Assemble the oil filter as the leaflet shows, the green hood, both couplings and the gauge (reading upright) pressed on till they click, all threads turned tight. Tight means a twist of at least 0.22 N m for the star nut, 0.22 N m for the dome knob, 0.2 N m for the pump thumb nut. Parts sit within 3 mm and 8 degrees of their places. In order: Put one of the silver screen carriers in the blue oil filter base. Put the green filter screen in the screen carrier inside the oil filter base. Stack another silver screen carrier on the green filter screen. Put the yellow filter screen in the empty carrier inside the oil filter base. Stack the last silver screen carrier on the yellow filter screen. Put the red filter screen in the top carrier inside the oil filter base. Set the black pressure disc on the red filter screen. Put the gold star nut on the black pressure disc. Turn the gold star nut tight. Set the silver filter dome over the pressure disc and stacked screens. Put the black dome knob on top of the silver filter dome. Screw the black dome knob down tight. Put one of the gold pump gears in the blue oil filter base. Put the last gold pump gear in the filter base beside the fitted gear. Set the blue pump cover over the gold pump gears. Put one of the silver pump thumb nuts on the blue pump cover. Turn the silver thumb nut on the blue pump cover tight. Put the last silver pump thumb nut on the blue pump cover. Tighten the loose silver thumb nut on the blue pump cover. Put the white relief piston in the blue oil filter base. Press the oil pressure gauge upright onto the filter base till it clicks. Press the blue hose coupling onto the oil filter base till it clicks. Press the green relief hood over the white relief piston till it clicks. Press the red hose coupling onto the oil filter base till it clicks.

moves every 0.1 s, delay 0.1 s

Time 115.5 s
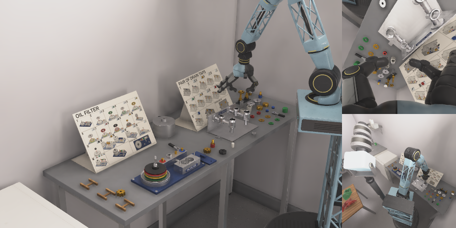C524 R605752887500599511400499506049t500463658i530625657m500535661r470625657e642588823

R533503558502497499500
R530505558502497500500
R528507559502497500500
R525510563502497500500
R521513567502497500500
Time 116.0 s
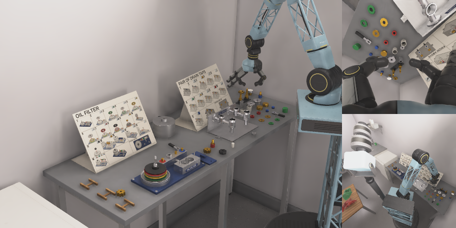C524 R621754917500599513400500500049t500463658i530625657m500535661r470625657e646592841

R517517569502497500500
R513520571503497500500
R507523572
R503525571502498501500
R498527570502497501500e498542549
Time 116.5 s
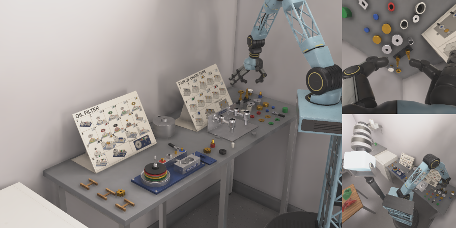C524 R628764953500599515400501495049t500463658i530625657m500535661r470625657e647606867

R495529570e495545546
R490530567502499501500e493549544
R488531564
R487529558
R487526551
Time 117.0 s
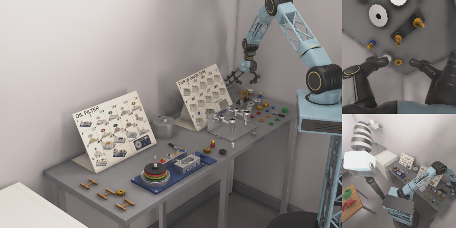C524 R625779988499599516400500492049t500463658i530625657m500535661r470625657e645630891

R487520538
R490514525
R494506512
R497502503
hold
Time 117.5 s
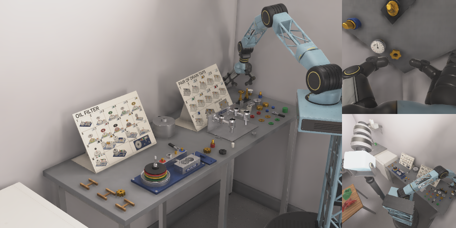C524 R621787999499599516400500493049t500463658i530625657m500535661r470625657e643648902

hold
hold
hold
R502511507
R504523514
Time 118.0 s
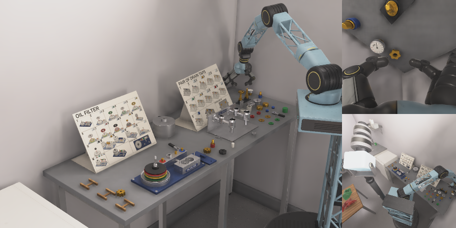C524 R621787999498599517400500492049t500463658i530625657m500535661r470625657e643648902

R505533517
R503531514501500500500
R502525508
R501518503
R501510501
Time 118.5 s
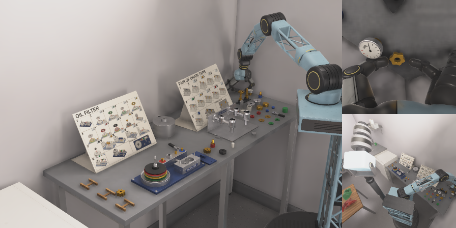C524 R622802999499599517400500493049t500463658i530625657m500535661r470625657e644661908

hold
R500503499
hold
Rt500500501
hold
Rt500501500m500498500
Rt500504500m500495500
hold
Rt500504500m500495500
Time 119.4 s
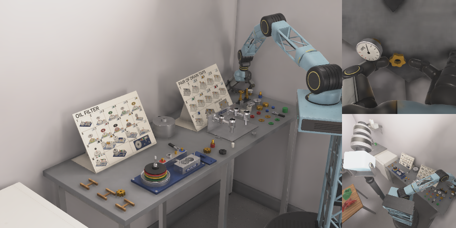C524 R623802999499598518400500493047t500464658i530625657m500534660r470625657e644663908

Rt500498500m500495500
Rm500495500
hold
Rt500503500i500499501m500499500r500499501
Rt500506500i500495504m500497499r500496504
Rt500507499i500493506m500494498r500493506
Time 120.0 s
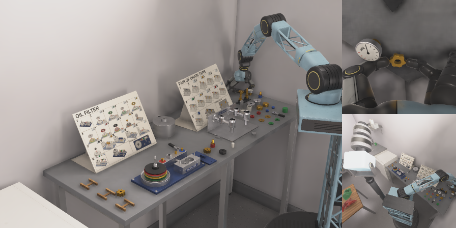C524 R622803999498598518400500493039t500465657i530625657m500527660r470624657e644663908

Rr500493506
Rt500506499i500493506m500492497r500492506
R500501499i500493506r500492506
R500495499i500493506r500492506
R500486499i500492506r500492505
